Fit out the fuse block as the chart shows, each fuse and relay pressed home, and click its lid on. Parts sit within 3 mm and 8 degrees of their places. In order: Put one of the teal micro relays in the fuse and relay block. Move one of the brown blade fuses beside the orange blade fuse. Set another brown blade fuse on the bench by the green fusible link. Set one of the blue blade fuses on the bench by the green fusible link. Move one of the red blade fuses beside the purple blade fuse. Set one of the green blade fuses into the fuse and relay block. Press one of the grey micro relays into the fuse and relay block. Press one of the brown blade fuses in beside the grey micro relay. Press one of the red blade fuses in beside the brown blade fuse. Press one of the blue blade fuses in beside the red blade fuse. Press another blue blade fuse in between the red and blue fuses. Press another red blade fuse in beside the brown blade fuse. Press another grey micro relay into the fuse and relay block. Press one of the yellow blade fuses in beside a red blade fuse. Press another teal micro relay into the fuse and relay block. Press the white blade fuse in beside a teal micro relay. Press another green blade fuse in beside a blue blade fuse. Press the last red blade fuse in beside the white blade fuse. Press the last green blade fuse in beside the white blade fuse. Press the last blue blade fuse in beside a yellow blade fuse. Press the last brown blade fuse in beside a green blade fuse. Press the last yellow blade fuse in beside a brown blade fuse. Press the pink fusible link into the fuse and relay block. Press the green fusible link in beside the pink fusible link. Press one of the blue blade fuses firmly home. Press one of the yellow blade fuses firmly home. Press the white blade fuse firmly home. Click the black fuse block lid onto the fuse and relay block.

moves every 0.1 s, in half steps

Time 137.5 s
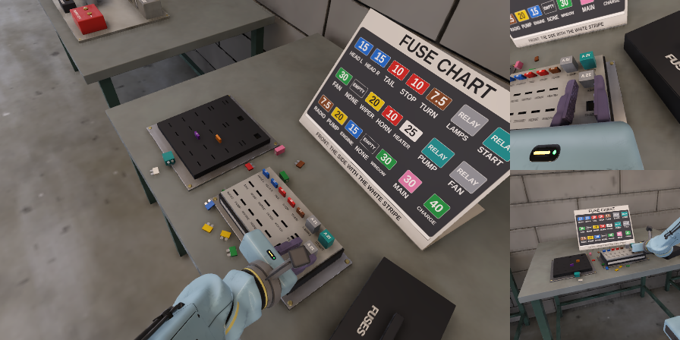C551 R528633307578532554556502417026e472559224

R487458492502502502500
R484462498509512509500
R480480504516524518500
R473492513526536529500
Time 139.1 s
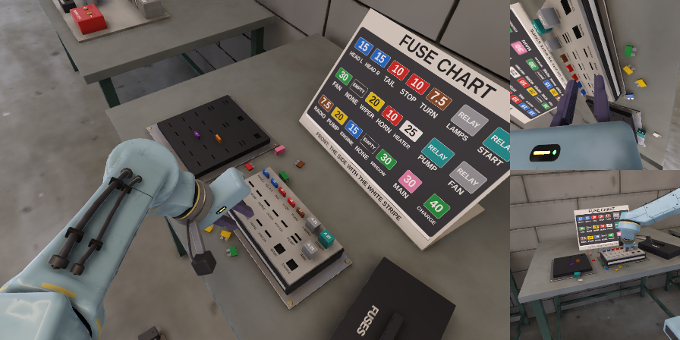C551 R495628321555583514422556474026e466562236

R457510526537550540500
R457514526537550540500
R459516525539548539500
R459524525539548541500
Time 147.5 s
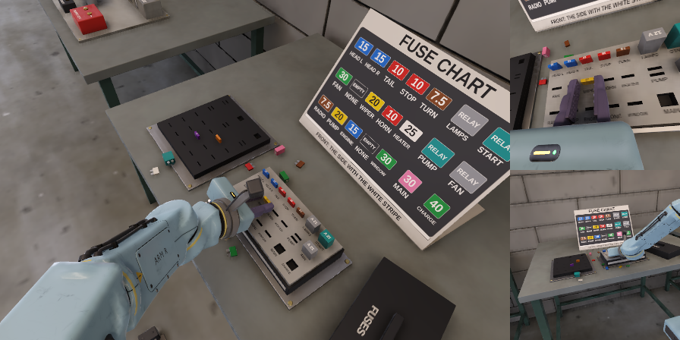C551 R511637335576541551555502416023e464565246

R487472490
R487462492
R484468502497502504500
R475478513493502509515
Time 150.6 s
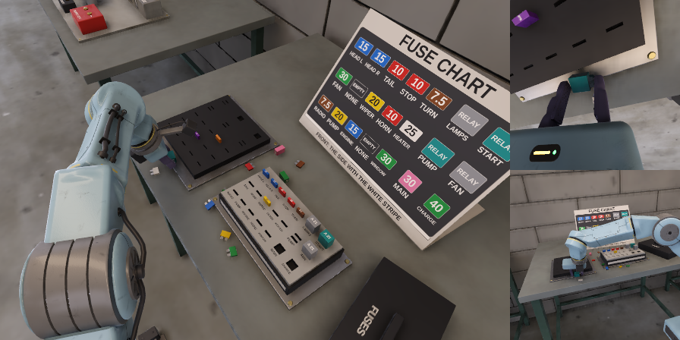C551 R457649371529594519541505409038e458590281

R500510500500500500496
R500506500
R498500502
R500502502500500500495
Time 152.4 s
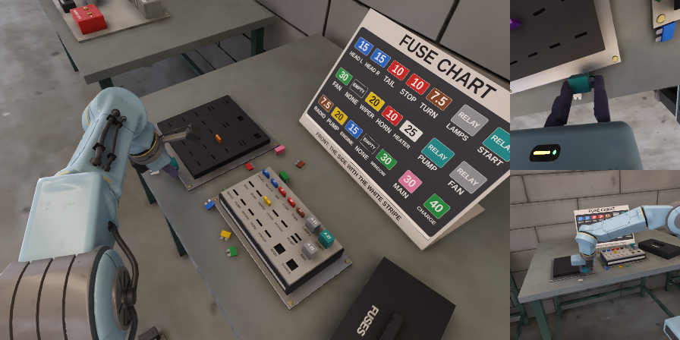C551 R462643358529594519547504412032e460581272

R543500394496486499500
R535512407496488499500
R526520430496492499500
R515522460498496498500
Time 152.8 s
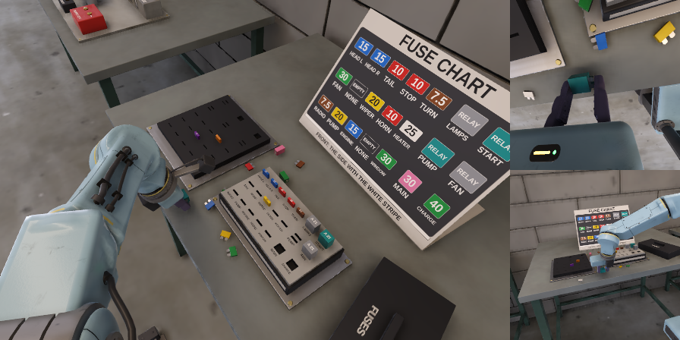C551 R470646340528594519554501416032e465569255

R504518485
R500512498
hold
hold
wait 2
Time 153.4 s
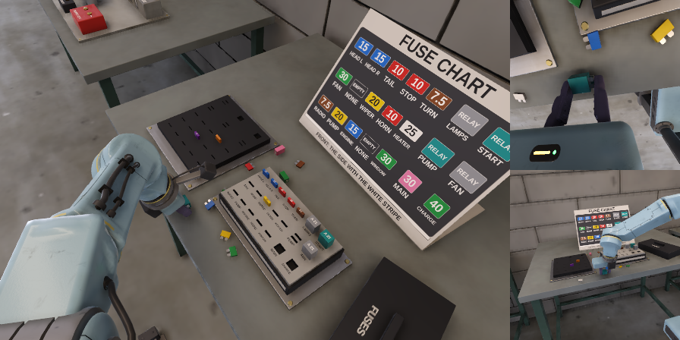C551 R470648339529594519554501416032e466569254

R500504500
R500508500
R500510500
R500508500
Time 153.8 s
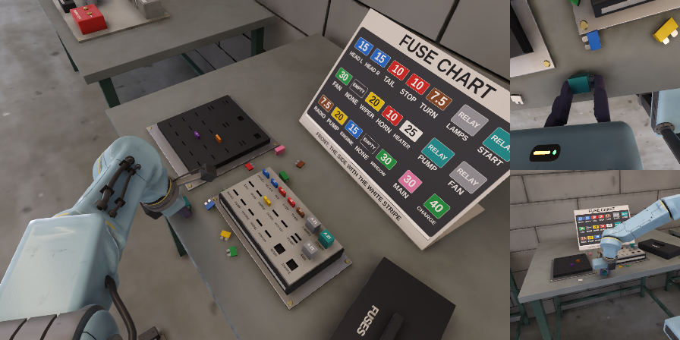C551 R470650339529594519554501416032e466569255

hold
R500504500
R500504500
R500500500
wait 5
R500500500500500500510
R500500500500500500507
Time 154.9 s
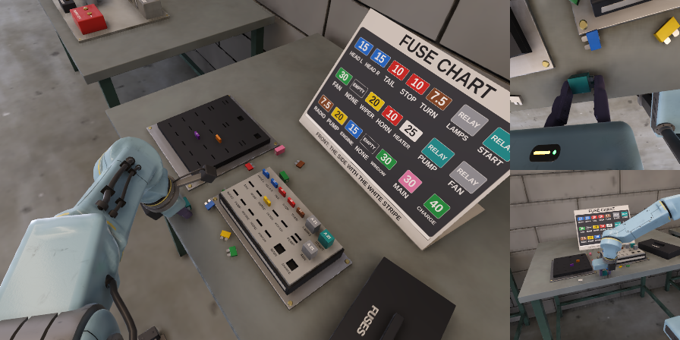C551 R470650339529594519554501416033e466569255

hold
hold
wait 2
R502496500
R502490498
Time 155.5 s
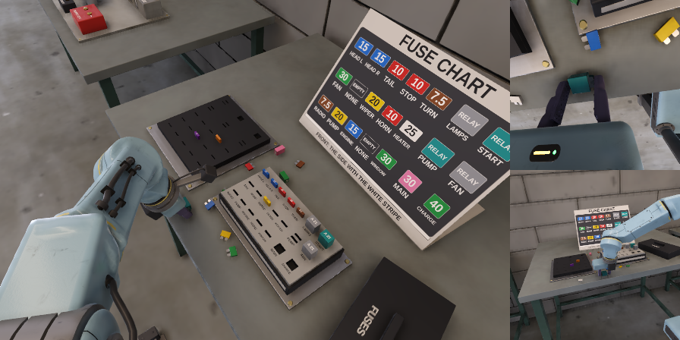C551 R470650339529594519554501416039e466569255

R500472498
R500456500500502500500
R500462500499518504500
R496480500497538506490
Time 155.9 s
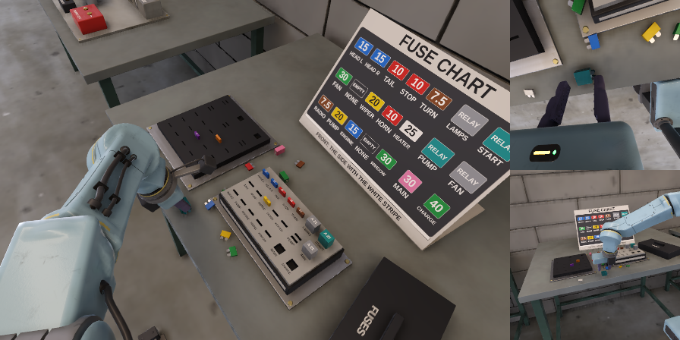C551 R470643339529594519552501414039e466568253

R494490501495558509500
R492492501495572511500
R494496501498578512500
R492496501500580514500
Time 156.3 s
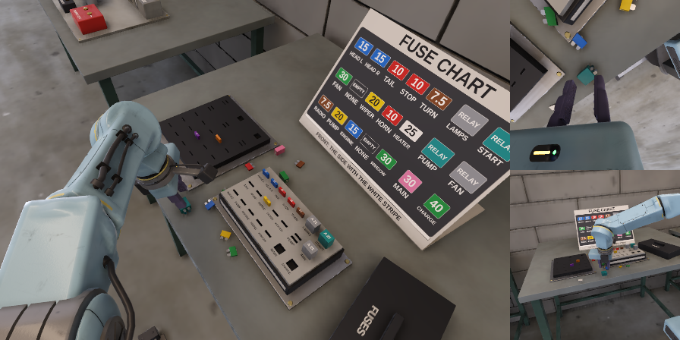C551 R468641339525597501500501400029e464572259

R492496503502580514500
R493496505503580512500
R493498507505580511500
R493496507507580511500
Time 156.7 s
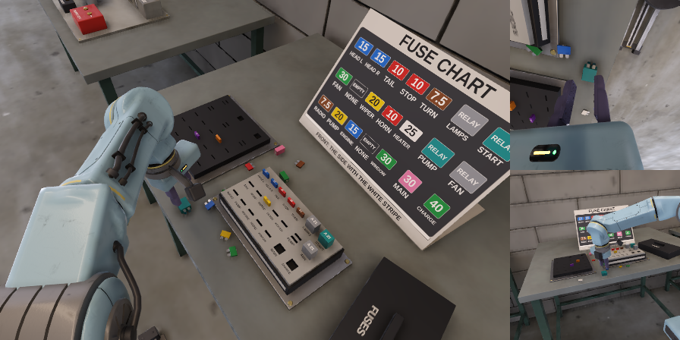C551 R467640340513599492442501418029e464574264

R495498507509578509500e490502503
R495498507509580509500
R495498509511578507500
R499498510513578504500
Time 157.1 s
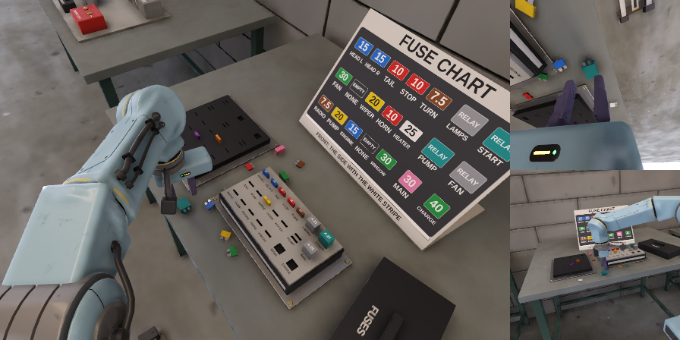C551 R466639341503600494409500459029e462574263

R497498508512580502500
R499498508512580501500
R499498510512578499500
R501498508512578497500
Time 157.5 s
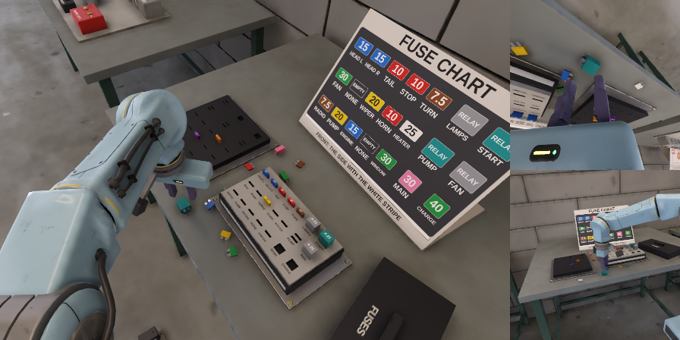C551 R465639344501600504403500526029e459573261

R501500508511580495500e467502494
R503500508511580493500e462506499
R503500508509580491500
R505500507507580489500
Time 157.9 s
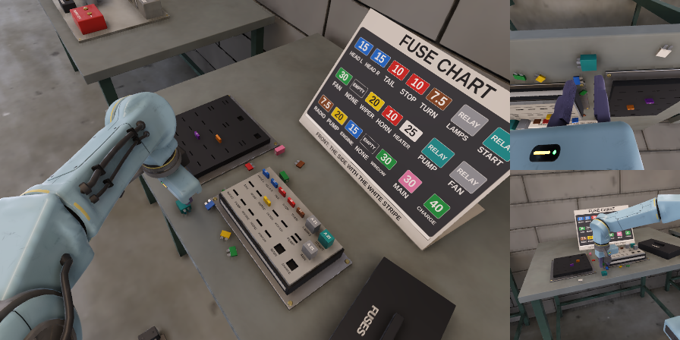C551 R466639345509599509430500572029e452574260

R503500508507578489500
R505500505504580487500
R506500503502580488500
R506502503501580488500
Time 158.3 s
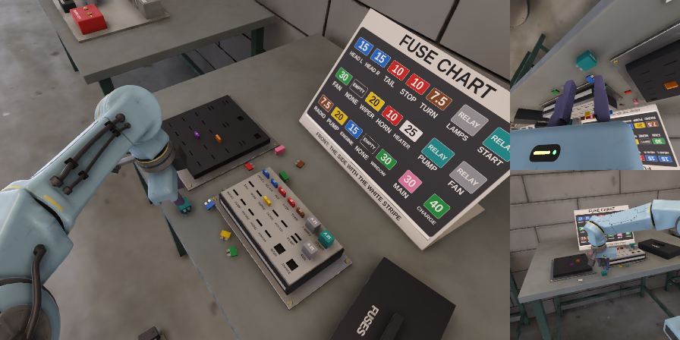C551 R467639346522597504484500599029e444579265

R508502503498580486500
R506502503496580486500
R506502501495580489500
R506502499493578489500
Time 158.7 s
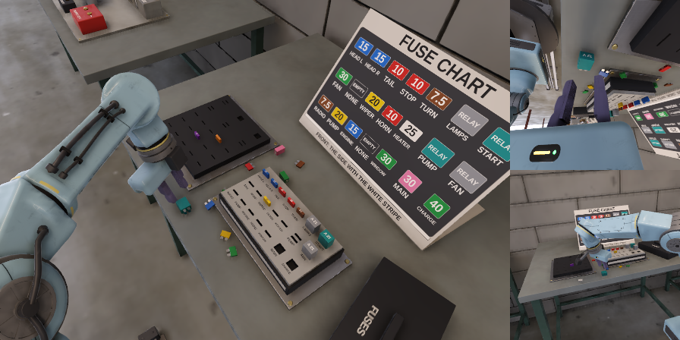C551 R468639347529594483550500586029e439589275

R506502497493574491500
R502504498493564493500
R502508498496540497500
R500514500498516498500
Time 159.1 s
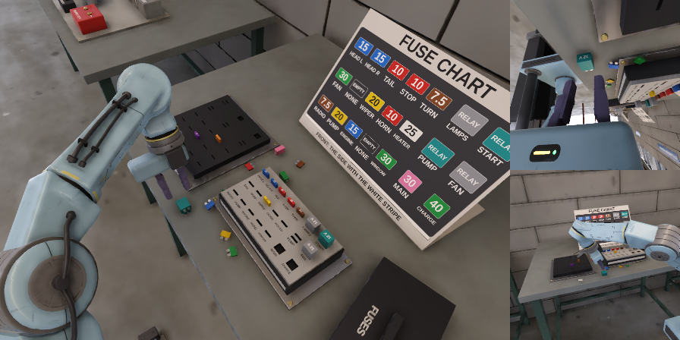C551 R469639347523592467583499556029e441598284

R500508498
hold
hold
hold
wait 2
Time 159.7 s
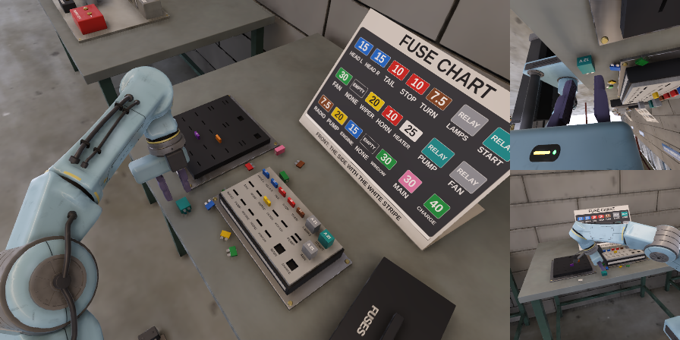C551 R469641346522591466584499554029e441598284

hold
R502520500496500499500e489514507
R502538498493498495500
R500538498494498497500
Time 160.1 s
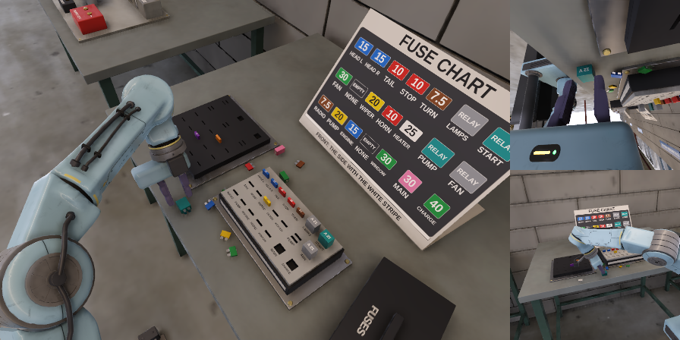C551 R469646346525590464584499555029e439600285

R500522498
R500514500
R498510500500500500493
hold
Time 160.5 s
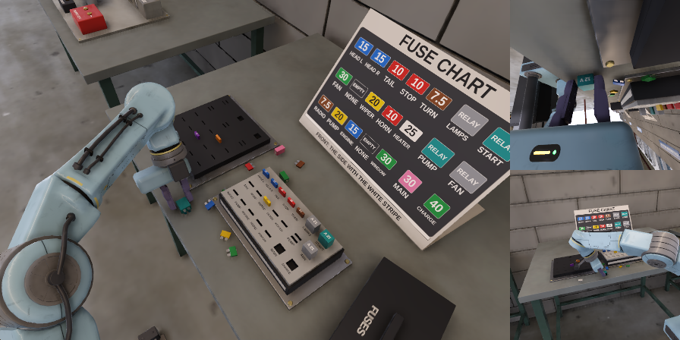C551 R469649346524590463584500554023e438602286

hold
R500498498500500500490
R498500498500500500490
R498500500500500500490
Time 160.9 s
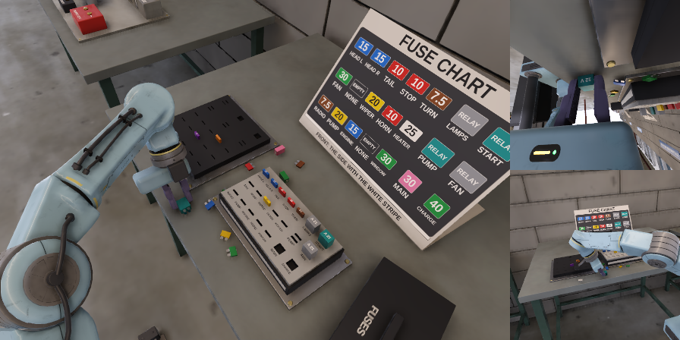C551 R469649346524590463584500554022e437602285

hold
hold
hold
R500478498
R504456498498496500500
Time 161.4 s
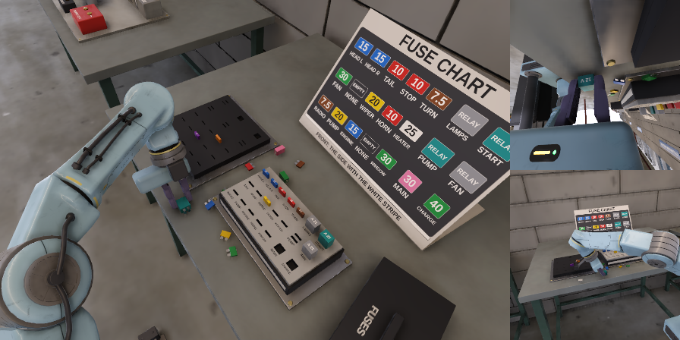C551 R469647346525589463584500554022e438601285

R515444494488474501500
R525444491474448503500
R531454488464436504500
R534468486460434505500
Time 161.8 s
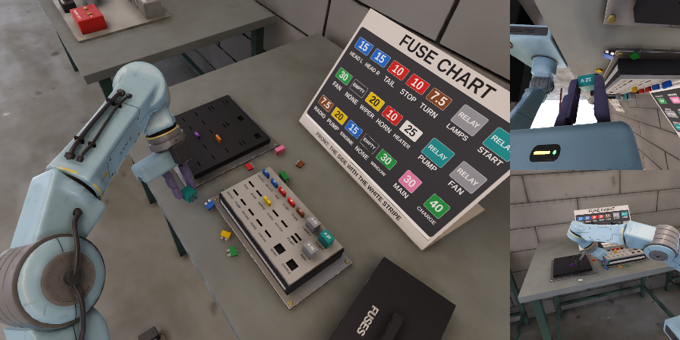C551 R472636344533585459566510574022e443598285

R534478486461436507500
R532482484459436509500
R532488484457438509500
R532490482457436509500
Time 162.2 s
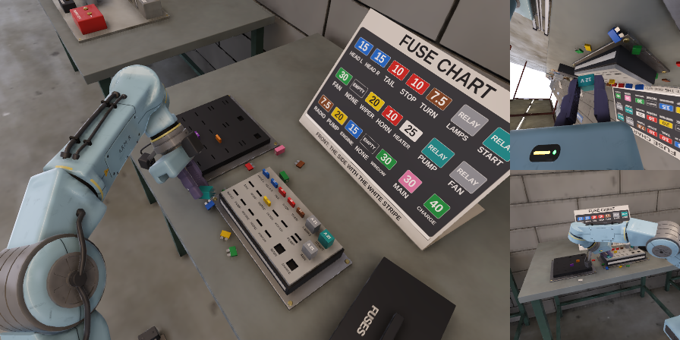C551 R481631340552572455518543589022e444595283

R530490480457438509500
R528492480455438510500
R530494482455438510500
R532494480455438510500
